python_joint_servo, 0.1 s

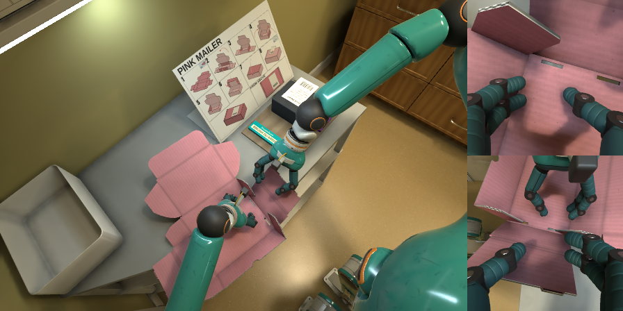R joints 144 56 -121 113 134 -27 43, 460 8 118, 1 53 -85, 98 15 11, 44, tips 0 -31 146, 12 30 146, -12 30 146. L joints 70 58 -41 115 76 -78 70, 486 101 22, 12 -40 -91, -99 -13 -8, 42, tips 0 30 145, 12 -30 146, -12 -29 146. Torso joints 387. Base. Camera 291 210 792, 40 -25 -88, -68 -73 -10
right.servo_j([2.519, 0.978, -2.120, 1.973, 2.339, -0.475, 0.744])
right.gripper.move(0.044)
right.move_thumb(0.000, -0.031, 0.146)
right.move_index(0.012, 0.030, 0.146)
right.move_middle(-0.012, 0.030, 0.146)
left.servo_j([1.222, 1.005, -0.710, 1.999, 1.330, -1.357, 1.216])
left.gripper.move(0.042)
left.move_thumb(0.000, 0.030, 0.145)
left.move_index(0.012, -0.030, 0.146)
left.move_middle(-0.012, -0.029, 0.146)
torso.move(0.387)
base.move(0.000, 0.000, 0.000)

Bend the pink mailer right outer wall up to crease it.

right.servo_j([2.514, 0.864, -2.146, 1.887, 2.297, -0.518, 0.926])
right.gripper.move(0.045)
right.move_index(0.012, 0.031, 0.146)
right.move_middle(-0.012, 0.031, 0.146)
left.servo_j([1.223, 0.975, -0.732, 1.986, 1.307, -1.352, 1.235])
left.gripper.move(0.045)
left.move_thumb(0.000, 0.032, 0.145)
left.move_index(0.012, -0.030, 0.147)
left.move_middle(-0.012, -0.030, 0.148)
torso.move(0.388)
